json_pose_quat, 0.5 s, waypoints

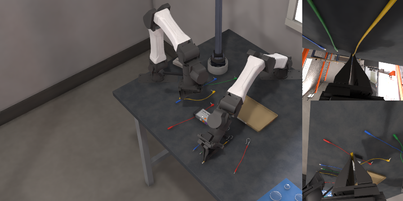R 300 -174 98, 5 4 -100, -98 20 -4, 6. L 574 -79 13, 52 -51 -68, 70 71 0, 4. Camera 1558 -123 1343, -70 -11 -70, -6 99 -9
{"right": {"position": [0.300, -0.174, 0.098], "rotation": [0.032, -0.633, 0.773, -0.002], "gripper": 0.006}, "left": {"position": [0.574, -0.079, 0.013], "rotation": [0.370, 0.348, 0.848, -0.151], "gripper": 0.004}}

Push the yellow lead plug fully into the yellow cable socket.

{"right": {"position": [0.323, -0.187, 0.108], "rotation": [0.054, -0.395, 0.917, 0.010], "gripper": 0.000}, "left": {"position": [0.570, -0.076, 0.014], "rotation": [0.357, 0.351, 0.853, -0.145], "gripper": 0.000}}
